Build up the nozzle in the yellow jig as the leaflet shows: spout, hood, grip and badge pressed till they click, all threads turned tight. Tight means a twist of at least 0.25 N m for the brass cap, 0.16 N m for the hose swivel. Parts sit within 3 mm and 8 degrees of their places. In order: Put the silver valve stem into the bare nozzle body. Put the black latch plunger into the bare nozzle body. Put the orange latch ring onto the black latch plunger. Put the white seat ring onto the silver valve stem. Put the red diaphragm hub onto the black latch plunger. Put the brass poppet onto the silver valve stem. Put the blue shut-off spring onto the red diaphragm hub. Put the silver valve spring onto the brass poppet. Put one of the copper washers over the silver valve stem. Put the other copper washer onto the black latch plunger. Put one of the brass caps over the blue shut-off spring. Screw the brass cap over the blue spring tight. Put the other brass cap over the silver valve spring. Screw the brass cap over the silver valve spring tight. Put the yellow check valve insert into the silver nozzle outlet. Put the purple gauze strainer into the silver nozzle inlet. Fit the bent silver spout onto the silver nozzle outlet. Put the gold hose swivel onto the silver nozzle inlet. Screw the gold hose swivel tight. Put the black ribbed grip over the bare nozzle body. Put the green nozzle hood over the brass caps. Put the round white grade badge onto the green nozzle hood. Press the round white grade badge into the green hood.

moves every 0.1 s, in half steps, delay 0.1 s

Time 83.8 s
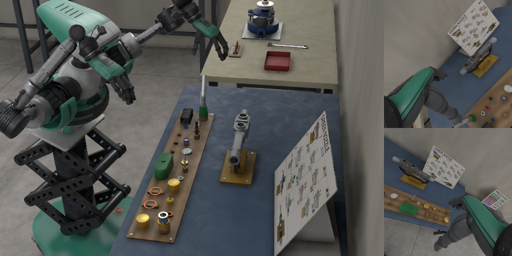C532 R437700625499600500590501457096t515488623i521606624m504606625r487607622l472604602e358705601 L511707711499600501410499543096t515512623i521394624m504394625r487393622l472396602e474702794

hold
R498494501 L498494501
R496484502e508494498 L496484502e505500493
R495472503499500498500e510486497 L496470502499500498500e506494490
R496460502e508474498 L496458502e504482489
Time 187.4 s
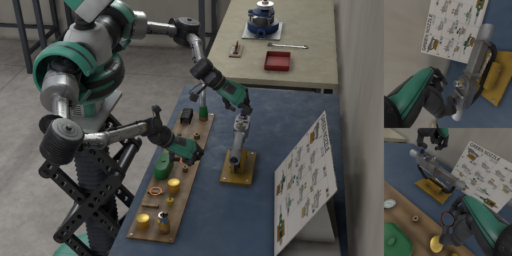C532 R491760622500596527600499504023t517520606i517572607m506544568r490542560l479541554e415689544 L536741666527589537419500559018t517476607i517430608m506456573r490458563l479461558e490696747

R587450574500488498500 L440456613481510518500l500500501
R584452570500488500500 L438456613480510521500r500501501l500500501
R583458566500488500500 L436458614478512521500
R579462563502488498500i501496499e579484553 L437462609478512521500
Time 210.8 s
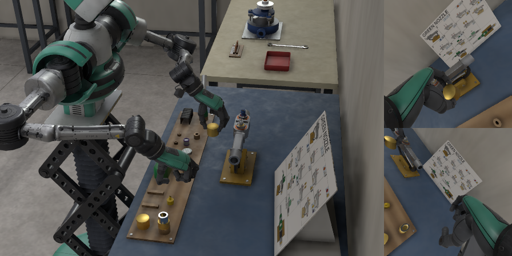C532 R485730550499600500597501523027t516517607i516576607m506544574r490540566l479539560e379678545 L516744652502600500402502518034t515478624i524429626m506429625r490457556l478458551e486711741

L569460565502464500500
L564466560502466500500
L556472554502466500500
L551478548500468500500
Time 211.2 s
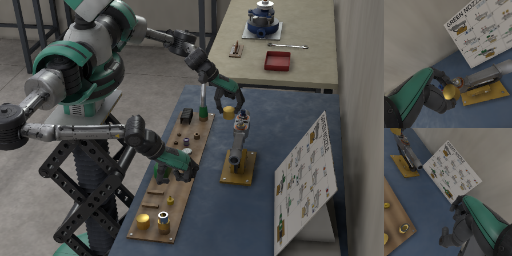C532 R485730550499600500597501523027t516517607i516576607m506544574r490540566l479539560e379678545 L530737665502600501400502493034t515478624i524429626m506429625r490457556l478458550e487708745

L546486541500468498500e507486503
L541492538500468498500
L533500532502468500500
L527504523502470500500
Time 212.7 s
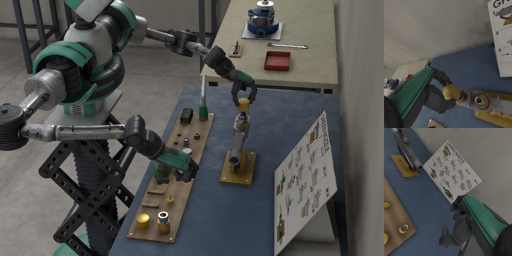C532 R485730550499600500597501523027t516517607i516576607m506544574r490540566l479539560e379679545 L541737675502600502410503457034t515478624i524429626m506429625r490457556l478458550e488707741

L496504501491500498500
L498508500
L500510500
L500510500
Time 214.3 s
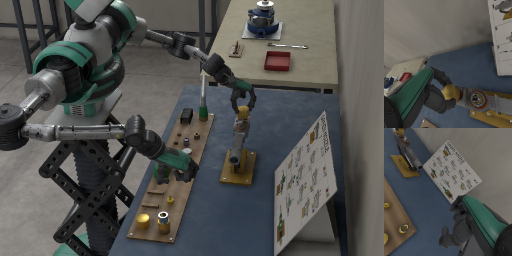C532 R485730550499600500597501523027t516517607i516576607m506544574r490540566l479539560e379679545 L541744674503600498410502457034t515478624i523429626m506429625r490457556l478458550e486711744

L500498500500538500500t503470491i498517495m500513496l501500501
L500498502500572500500t503469490i498518495m500513495e482478567
L500498502500602500500t503468489i498519494m500514495
L500498502500616500500
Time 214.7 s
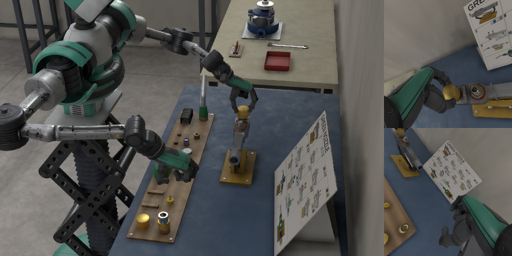C532 R485730550499600500597501523027t516517607i516576607m506544574r490540566l479539560e379678545 L541745674501600497400501492033t515478624i523429625m506430625r490457556l478458551e484709751

L500498502500618498500
L500498500500610498500e485462546
L500498500498602498500e504446528
L500498500498598500500
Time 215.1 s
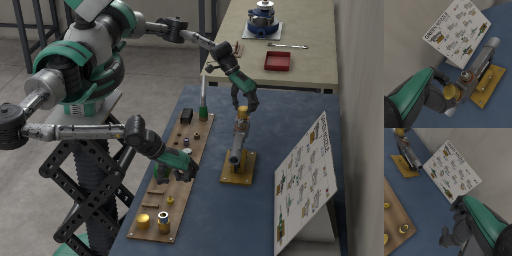C532 R485730550499600500597501523027t516517607i516576607m506544574r490540566l479539560e379678545 L541745674499600498425501566033t515477624i524429625m506430625r490456556l478458551e479703764

L500498502498596500500
L500498500500598500500
L500500500500606500500
L500500500500614500500e547498412
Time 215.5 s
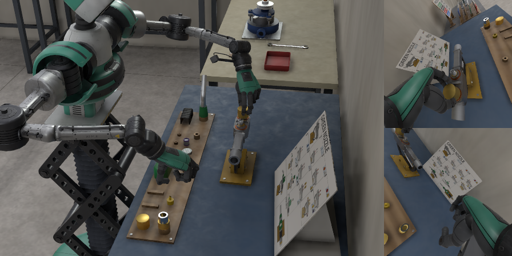C532 R485730549499600500597501523027t516517607i516576607m506544574r490540566l479539560e379679545 L541745674497600499495501600033t515477624i524429625m506430625r490456556l478458551e485699758

L500500500500620500500
L500502500500620500500
L498502498500620500500
L498502498502612498500
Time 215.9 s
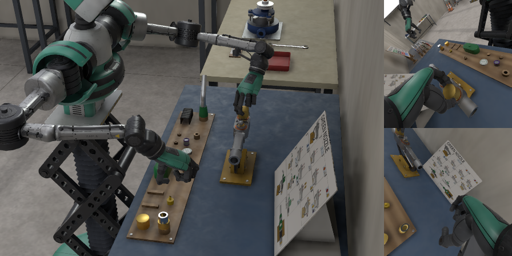C532 R485730550499600500597501523027t516517607i516576607m506544574r490540566l479539560e379678545 L541745674496600500571503570033t515478624i524429625m506430625r490456556l478458551e494696733

L498500500502574500500
L498500500502530500500
hold
L498500502
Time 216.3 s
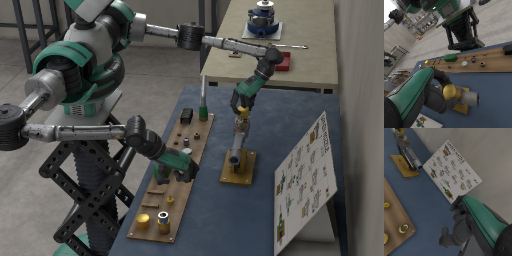C532 R485730549499600500597501523027t516517607i516576607m506544574r490540566l479539560e379678545 L541744674497600501590503543033t516478624i524430625m506430625r490456556l478458551e495693721

Lt501476494i498514497m500510497
L500502502502498500500t500492498i499505499m500504499
L500502502502488500500t500501500i500499500m500499500
L501502504502452500500t500501500i500499500m500499500e495514564
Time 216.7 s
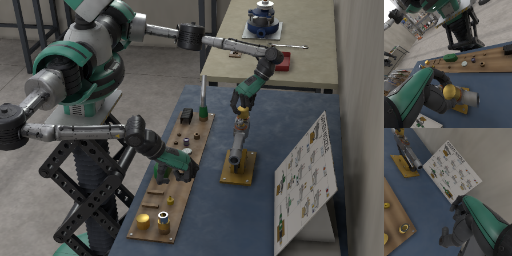C532 R485730549499600500597501523027t516517607i516576607m506544574r490540566l479539560e379678545 L541744674496600502590502544034t515479624i523429625m506430625r490456556l478458551e495692721

L503502503500414498500t501501500i500498500m500498500
L501500506500394500500t501501500i500498500m500498500
L501498506498388500500t501505500i500494500m500494500r500501501l500501501e460524629
L501496504498388498500i500494500m500494500r500500503l500500503
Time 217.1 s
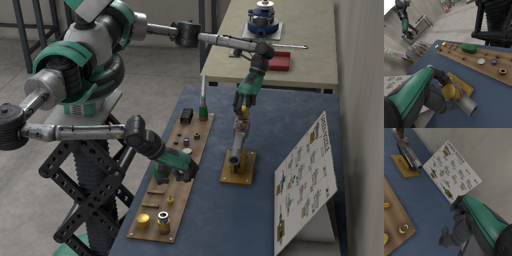C532 R485730550499600500597501523027t516517607i516576607m506544574r490540566l479539560e379678545 L541745675496600501541501591041t516482624i524425626m506425625r490457556l478458551e491698745

L498498502498388498500t500503500i500494500m500494500r500501504l500501504
L498498500498392498500t499500500i500499500m500499500r500504505l501502506
L498498498498396498500i500501500r500502506
L498498498496400499500r500500504l500501502
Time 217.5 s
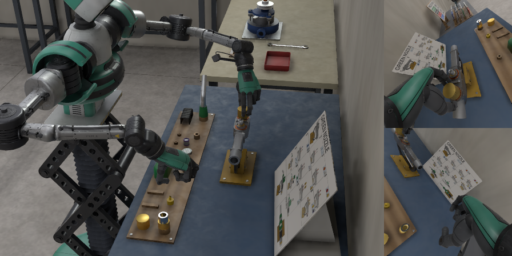C532 R485730550499600500597501523027t516517607i516576607m506544574r490540566l479539560e379678545 L541745675497600499475500597049t515485624i524421626m506421625r490459561l479460556e484698760

L498498498496402501500r500499503l500500502
L498498498498402500500r500500502
L497500496500398500500
L497500496500394500500l500501501
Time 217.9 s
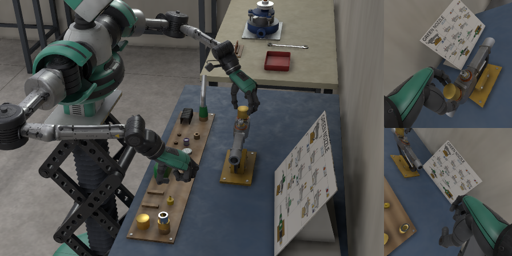C532 R485730550499600500597501523027t516517607i516576607m506544574r490540566l479539560e379678545 L540745675499600497418501558047t515484624i524422626m506422625r490459565l479460559e480698766

L500498498498392500500
L502500498500390500500r500500501
L500502498500388502500e538522408
L498500498502408502500
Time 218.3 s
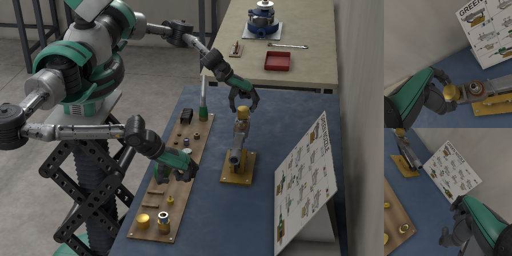C532 R485730550499600500597501523027t516517607i516576607m506544574r490540566l479539560e379678545 L540745674502600496401501485047t515484624i524422626m506422625r490459566l478461560e484703756

L498498500502450500500
L500500500502484500500
hold
hold
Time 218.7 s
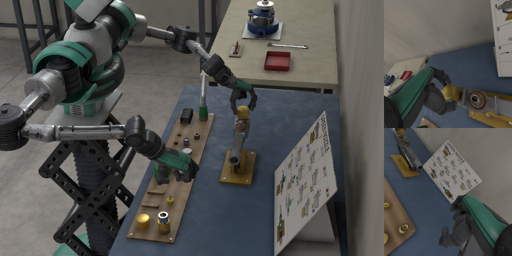C532 R485730550499600500597501523027t516517607i516576607m506544574r490540566l479539560e379678545 L540745674504600497411502454047t515484624i524422626m506422625r490459566l478461560e488705745

Lt500495500i500505500m500505500
L500500500500502502500
L500498500500506502500t500495500i500505500m500505500
L500498500500516500500t500496500i500506500m500505500
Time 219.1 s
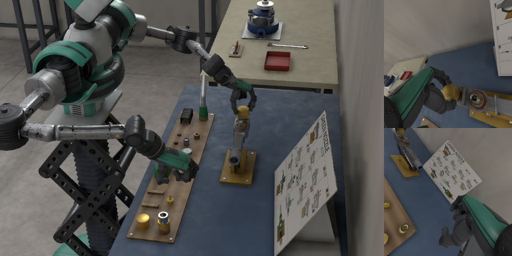C532 R485730549499600500597501523027t516517607i516576607m506544574r490540566l479539560e379678545 L541745674503600498410501456038t515480624i524427626m506427625r490459566l478461560e488705745

L500498502500550500500t500496500i500506500m500505500
L498500502500586500500t500499500i500501500m500501500
L498500502500606500500t500488497i499505498m500505498r500500498l501500499e467474587
L498500502500610498500t501476493i498511497m500509496r500500497l501500497
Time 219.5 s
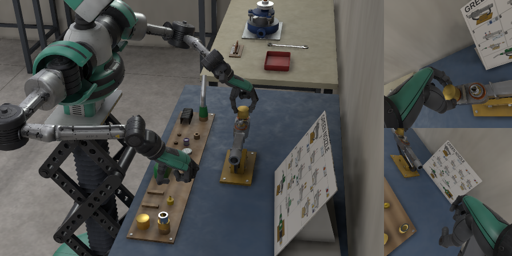C532 R485730549499600500597501523027t516517607i516576607m506544574r490540566l479539560e379678545 L541745674501600497400501496037t516480625i524428626m506428626r490459566l478461560e486703753

L500500502500608498500t502469490i498516496m500514495
L500498502500606500500i498516496r500500497
L502498502500602500500t501471491i498518496m500515495r500500497l501499497e494470522
L502498502498598500500
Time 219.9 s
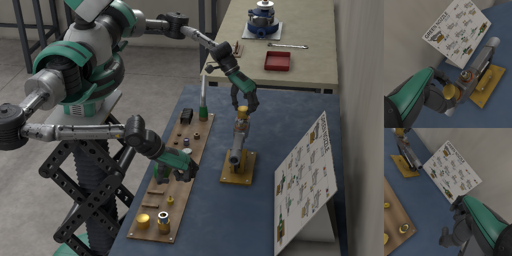C532 R485730550499600500597501523027t516517607i516576607m506544574r490540566l479539560e379678545 L540745674498600498431500572033t516477624i524429625m506429625r491460562l479461556e480697766

L502498502498596500500r500500497
L502498502498598500500i498517495r499500497l500500498
L502500502500602500500
L502500502500606500500t500470490r500499497l500500498
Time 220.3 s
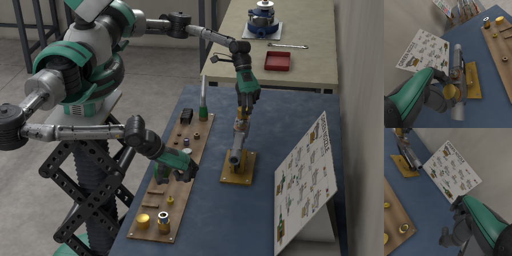C532 R485730549499600500597501523027t516517607i516576607m506544574r490540566l479539560e379678545 L541745675497600498484501599033t516477624i524429626m506429625r490460559l479460554e483697762

L502500502500608500500
L500500500500610500500
L500502500500612500500t500471490r499499499l500499499e541468377
L500502500500612500500
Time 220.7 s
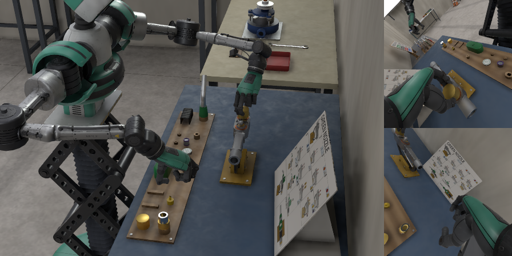C532 R485730549499600500597501523027t516517607i516576607m506544574r490540566l479539560e379678545 L541745675497600500557502582033t515477624i524429625m506429625r491459557l479460552e491697743

L500500498502592500500
L500500498502550502500r500499499l500499499
hold
hold
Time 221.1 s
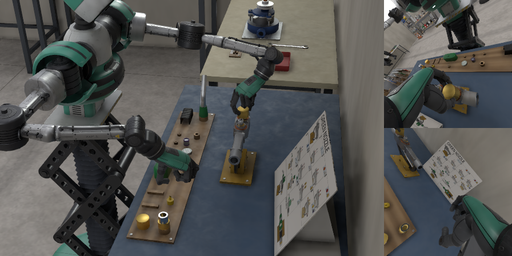C532 R485730549499600500597501523027t516517607i516576607m506544574r490540566l479539560e379678545 L541745675497600502590502544033t515477624i524429625m506429625r490458556l478459551e496691721

hold
L500500500500498500500t501483496i499509498m500508498
L500500500500490500500t500498500i500501500m500501500
L500500502500454500500t500501500i500499500m500499500
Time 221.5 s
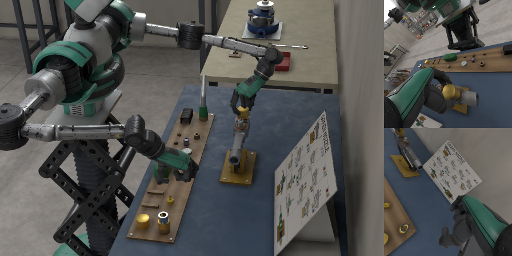C532 R485730550499600500597501523027t516517607i516576607m506544574r490540566l479539560e379678545 L541745674497600502589502545034t515477624i525429625m506429625r490457556l478458551e496691721

L501500504500414500500t500501500i500498500m500499500e485522614
L501500506500394500500t500501500i499498500m500498500
L499500504498390500500t501502500i499498500m500498500
L498498502498388500500t500506500i499495500m500495500r500501502l500501501
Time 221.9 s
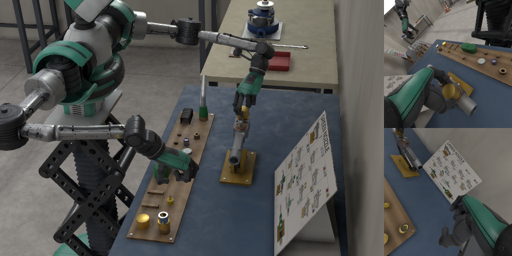C532 R485730550499600500597501523027t516517607i516576607m506544574r490540566l479539560e379678545 L541745675497600501541501591039t515480624i524426626m506425626r490457556l478458551e491696746

L498498502498388500500t500505500i499495500m500495500r500502506l500502505e454498604
L498498500498394500500t500503500r500500505l500501504
L498498500498400498500i500500499m500500499r500501503l501502504
L498498498498404498500i500501500m500502500r500500502l501501504
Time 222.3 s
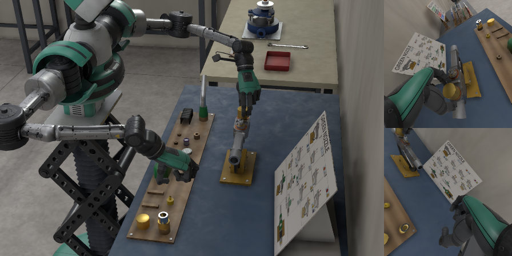C532 R485730550499600500597501523027t516517607i516576607m506544574r490540566l479539560e379678545 L541745675497600499475500597048t515484624i523421626m506421626r490459561l478460555e484696760

L498498498498408498500r500500502l501501504
L497498496498406500500r500500502l500499503
L498500498498400500500r500500502l500500502
L500500498498396500500r500500502l500500501
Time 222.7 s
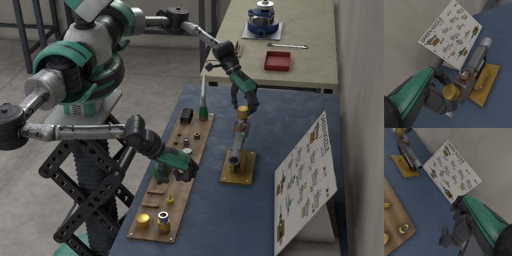C532 R485730550499600500597501523027t516517607i516576607m506544574r490540566l479539560e379678545 L540745675499600497421501561047t515484624i523422626m506423626r490459563l479461559e481694766

L502500498500392500500r500500502
L502500498500388500500
L500500498500388500500r500501501
L498500498500402502500r500501501e532520411
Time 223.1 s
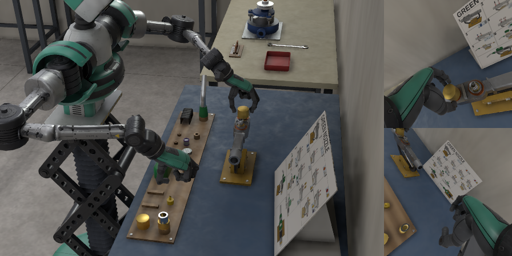C532 R485730550499600500597501523027t516517607i516576607m506544574r490540566l479539560e379678545 L540745674502600496401502488047t515484624i523422626m506423626r490459565l478461560e485699757

L498500498502440502500
hold
hold
hold
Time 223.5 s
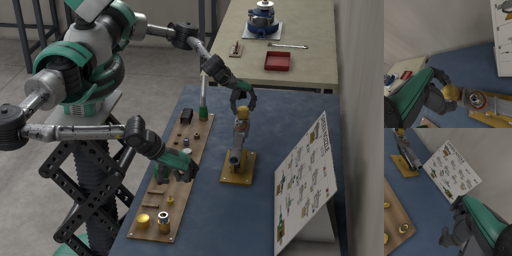C532 R485730549499600500597501523027t516517607i516576607m506544574r490540566l479539560e379678545 L540745674504600497411502454047t515484624i523422626m506423626r490460566l478461560e489701745

hold
Lt500499500i500501500m500502500
L500500500500502500500t500495500i500505500m500506500
L500500500500506500500
